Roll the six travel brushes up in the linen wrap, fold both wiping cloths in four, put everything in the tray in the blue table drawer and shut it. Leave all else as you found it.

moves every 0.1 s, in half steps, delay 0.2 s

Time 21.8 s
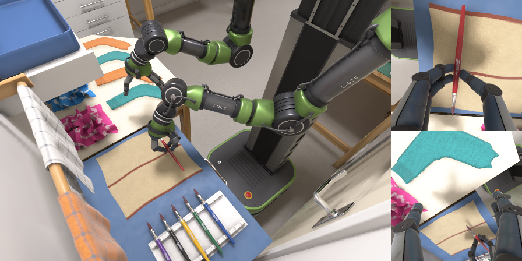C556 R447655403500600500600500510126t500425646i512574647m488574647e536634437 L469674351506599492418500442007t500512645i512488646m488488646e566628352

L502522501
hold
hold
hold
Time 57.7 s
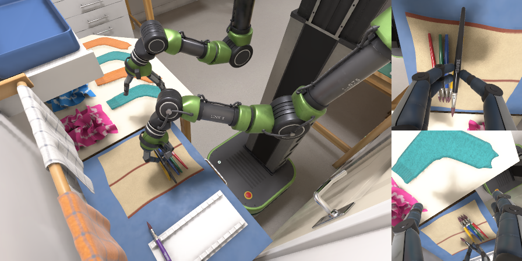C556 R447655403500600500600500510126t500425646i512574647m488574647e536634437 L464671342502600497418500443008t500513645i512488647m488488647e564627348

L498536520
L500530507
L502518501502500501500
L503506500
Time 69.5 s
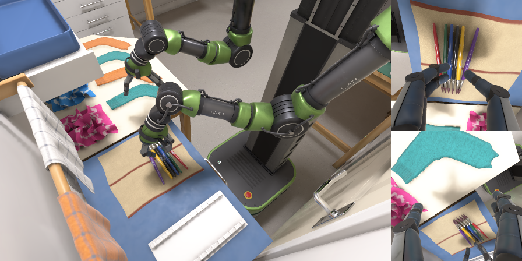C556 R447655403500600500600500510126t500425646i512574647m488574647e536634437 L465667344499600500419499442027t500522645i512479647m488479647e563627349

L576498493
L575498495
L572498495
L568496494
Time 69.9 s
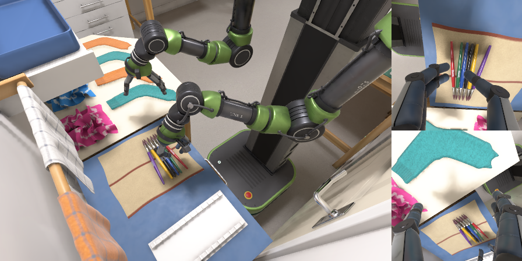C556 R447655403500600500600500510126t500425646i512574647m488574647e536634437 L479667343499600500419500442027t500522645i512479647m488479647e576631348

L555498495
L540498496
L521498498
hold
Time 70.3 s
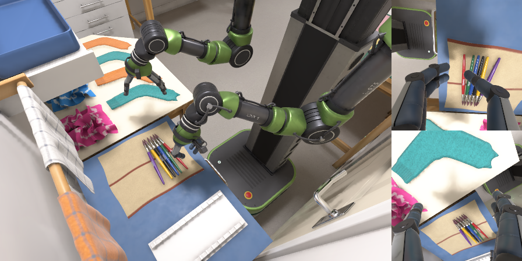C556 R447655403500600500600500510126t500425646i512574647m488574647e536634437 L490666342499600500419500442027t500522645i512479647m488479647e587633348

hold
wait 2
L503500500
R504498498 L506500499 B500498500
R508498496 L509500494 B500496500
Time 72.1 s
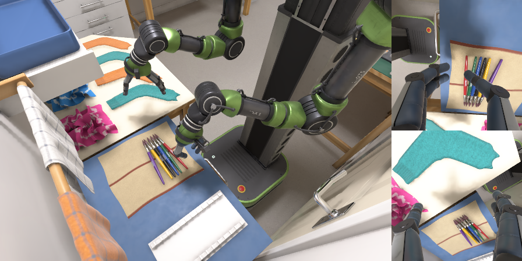C556 R446655404500600500600500510126t500425646i512574647m488574647e530634449 L491666343500600500419500442027t500522645i512479647m488479647e588634356

R515498486 L515500486 B501492499
R511498488 L511498488 B501494500
hold
hold
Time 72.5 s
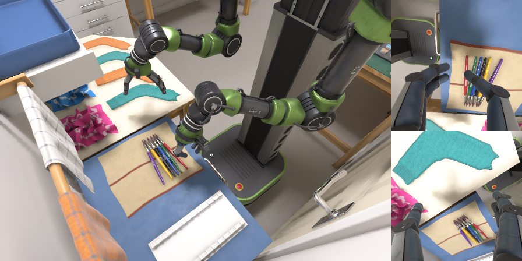C556 R446655404500600500600500510126t500425646i512574647m488574647e527634453 L491666343500600500418500442027t500522645i512479647m488479647e588634360

hold
hold
hold
L502500501
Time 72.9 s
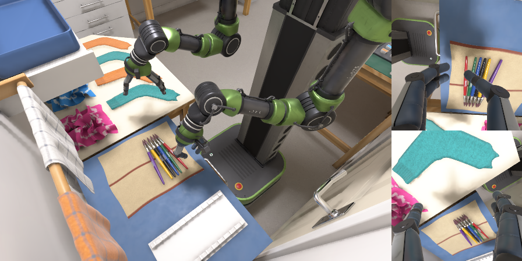C556 R446654404500600500600500510126t500425646i512574647m488574647e527634453 L491666342500600500419500442027t500522645i512479647m488479647e588634360

R502500501
hold
hold
R504500498500498500500t500508500i500492500m500492500 L503500500t500504500i500497499m500496499
R505502496t500512500i500488500m500488500
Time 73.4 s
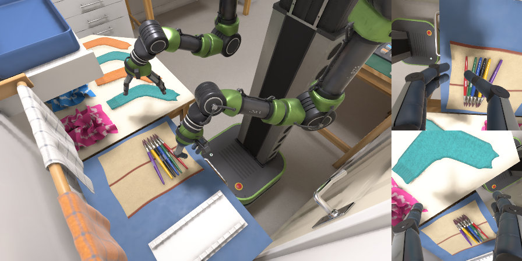C556 R446655404500600500600500510126t500425646i512574647m488574647e527634453 L491666342500600500419500442027t500522645i512479647m488479647e588634360

R507506493500494500500t500511500i500489500m500489500 L504502498t500503500i500497500m500497500
R510508490500492500500t500510499i500490499m500490499 L506504495
R512510486500490500500t500511500i500489500m500489500 L506506492
R513510485500490500500t500511500i500489500m500489500 L506506492
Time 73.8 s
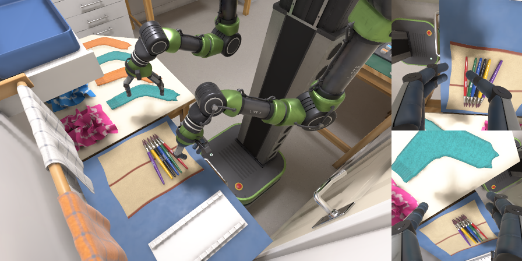C556 R447655403500600500599500512108t500437646i512562647m488562647e527634453 L491667342500600500419500442034t500526645i512476646m488475646e589634360

R513510485500490500500t500512500i500488500m500488500 L506506492
R513512485500490500500t500511500i500489500m500489500 L507506493
R512512486499490502500t500511500i500489500m500489500 L506506495
R514512488499490502500t500511500i500488500m500488500 L505506493
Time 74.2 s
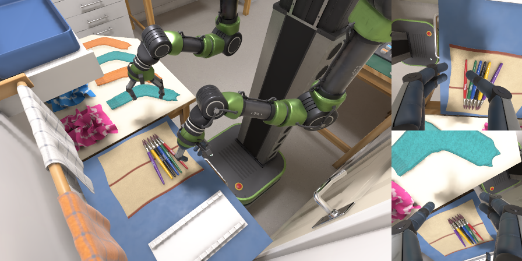C556 R449657400500600500598500518081t500450646i512548647m488548647e528634454 L492668341500600500419500442034t500526645i512475647m488475647e589634361

R515510486500490500500t500512500i500488500m500488500 L505506493
R513510485500490500500t500512500i500488500m500488500 L505506493
R513512485500490500500t500512500i500489500m500489500 L506506495
R513512485498490499500t500507498i500494499m500494499 L506506492
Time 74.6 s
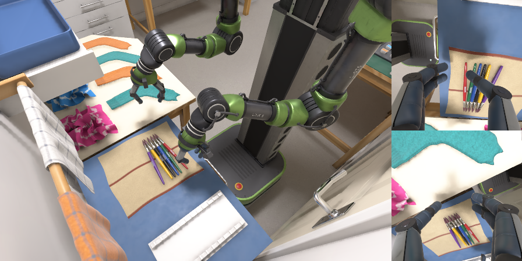C556 R451660397500600500597500525054t500464646i512535647m488535647e529634456 L493669339500600500419500442034t500526645i512475647m488475647e590634361

R515512486498490499500t500503500i500497500m500497500 L507504493
R513512485500490500500t500507498i500495499m500495499 L507504493
R512512486500490500500t500515496i500489497m500489497 L506506495
R513512485500488500500t500503499i500497499m500497499 L505508493
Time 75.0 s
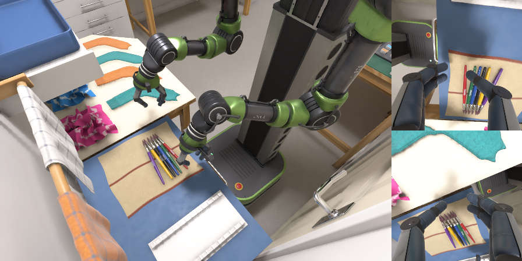C556 R454662394500600500595500531037t500473645i512527647m488527647e529634456 L494670338500600500419500442034t500526645i512475647m488475647e591634361

R513512485499488502500t500495502i500502501m500502501 L505508493
R513514485499490502500 L505506493
R514516488500490500500 L506508495
R514518488500490500500 L506508495
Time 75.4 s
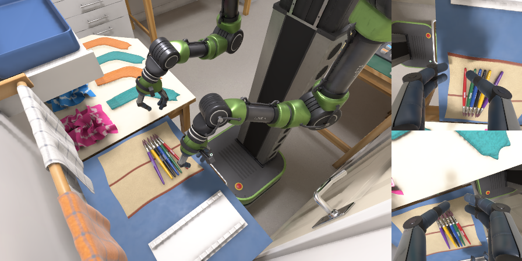C556 R456665391500600500593500538031t500475645i512524646m488524646e530634458 L494672336500600500418500442034t500526645i512475647m488475647e592634361

R512518486500490500500 L505510493
R512520486500490500500 L503510495
R509522487498490499500 L502512497
R510522490498492499500 L501512498
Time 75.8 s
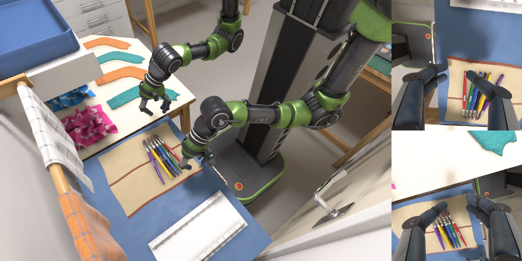C556 R458668389500600500590500543034t500474646i512525647m488525647e530633458 L495674335500600500419500442034t500526645i512475647m488475647e593634361

R509522491500492500500 L501512498
R509524491500494500500 L503512500
R507524490500494500500 L503514500
R507524490499494502500 L500514500
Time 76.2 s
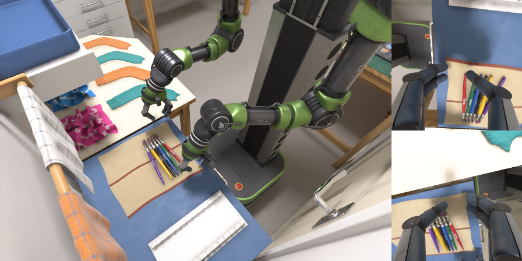C556 R459673387500600501588499548034t500474646i512525647m488525647e530633459 L495676335500600500419500442034t500526645i512475647m488475647e593634362

R507524490499492502500 L500514500
R507524490499492502500 L500512500
R506522492500492500500 L501512498
R507520493500494500500 L501512498
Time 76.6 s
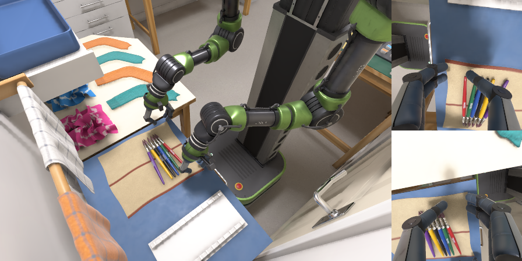C556 R460677385500600500586500552034t500474646i512525647m488525647e530633460 L495679335500600500419500442034t500526645i512475647m488475647e594634362

R505516493 L503510500
R503512495498498499500 L502506501
R503506500500498500500 L502502501
hold
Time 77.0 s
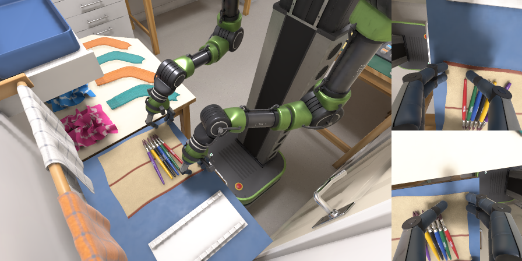C556 R461681384500600500584500554034t500474646i512525647m488525647e530633460 L495681334500600500419500442034t500526645i512475647m488475647e594634362

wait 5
R503498500
hold
hold
R502498501
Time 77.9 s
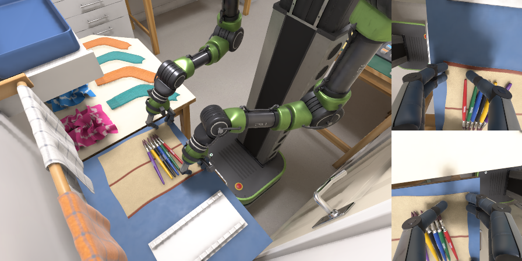C556 R461681383500600500583500555034t500474646i512525647m488525647e530633460 L495681334500600500419500442034t500526645i512475647m488475647e594634362

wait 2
R502502501 L502502501
R502506501 L502506501
R502510501 L502510501
R502510501 L502510501
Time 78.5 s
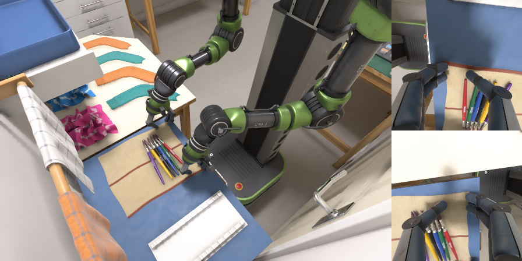C556 R461681383500600500583500555034t500474646i512525647m488525647e530633460 L495682334500600500419500442034t500526645i512475647m488475647e594634362

hold
hold
hold
R500500500 L502504501
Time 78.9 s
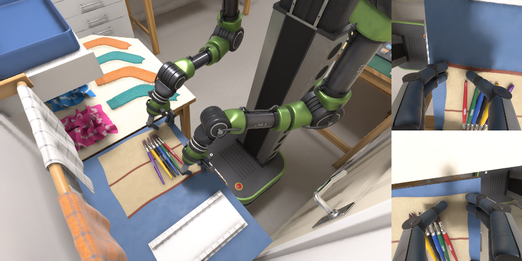C556 R461683384500600500583500555034t500474646i512525647m488525647e530633460 L495683334500600500418500442034t500526645i512475647m488475647e594634362

R500502500
R502504501 L502506501
R502504501
hold
Li500499500
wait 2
R502502501t500505500i500495500m500495500 Lt500496501i500504501m500505500
L503504500
Rt500505500i500495500 Lt500495500m500505500
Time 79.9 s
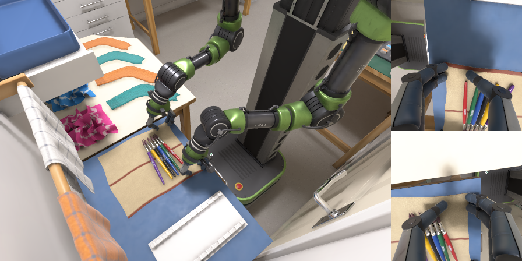C556 R461683383500600500583500555034t500474646i512525647m488525646e530633460 L495683334500600500418500442034t500526645i512475646m488475647e594634362

Rt500505500i500495500m500495500 L503504500t500494500i500505500m500505500
Rt500505500i500495500m500495500 Lt500494500i500505500m500505500
Rt500505500i500495500 Lt500495500i500505500m500505500
Rt500505500i500495500m500495500 Lt500494500i500505500m500506500
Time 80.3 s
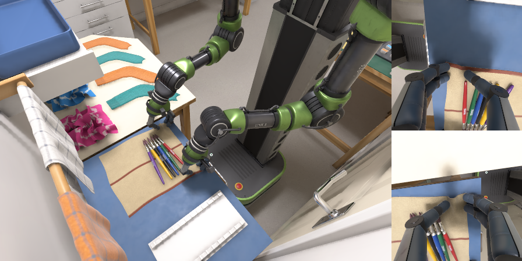C556 R461683383500600500583500555023t500479646i512519646m488519646e530633460 L495683334499600500418500442025t500521646i512480647m488480647e594634362

Rt500505500i500495500m500496500 Lt500495500i500505500m500506500
Rt500505500i500495500m500496500 Lt500495500i500504500m500506500
Rt500505500i500495500m500495500 Lt500495500i500504500m500506500
Rt500505500i500495500 Lt500495500i500504500m500506500
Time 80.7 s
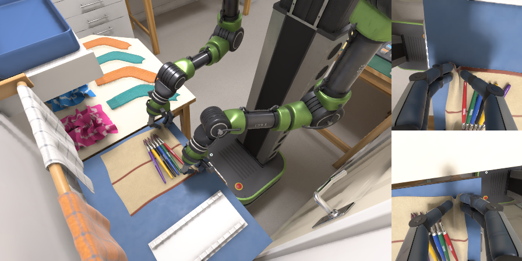C556 R461683383500600500583500555010t500486646i512513646m488513646e530633460 L495683334499600500418499442010t500514646i512486646m488487647e594634362

Rt500505500i500495500m500496500 Lt500495500i500504500m500506499
Rt500505500i500495500m500495500 Lt500495500i500504500m500506499
Rt500505500i500495500 Lt500495500i500504500m500506499
Rt500505500i500495500m500495500 Lt500499500i500504500m500506500
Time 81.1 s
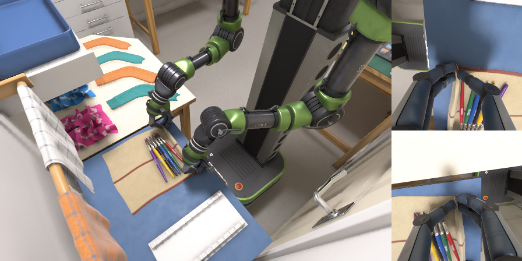C556 R461683383500600500583500555000t500491646i512507647m488509646e530633460 L495683334499600500418499442000t500508645i512491646m488493647e594634362

R502502501t500501500i500494500m500495500 Li500505500m500506499
Rt500501499i500498499m500494500 Li500506500
Rt500506498i500495498m500497499 Lt500499499i500506499
Rt500513494i500491495m500493496 Lt500497499i500502499m500504498
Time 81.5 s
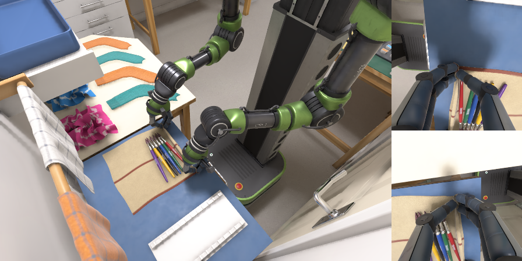C556 R461683383500600500583500555000t500492647i512507648m488506647e530633460 L495683334499600500418499442000t500508646i512493647m488495648e594634362

Rt500519491i500486493m500489493 Lt500491496i500506497m500508496
Rt500520490i500484493m500487493 Lt500485493i500510495m500512494
Lt500482491i500513494m500515493
Li500513494m500515493
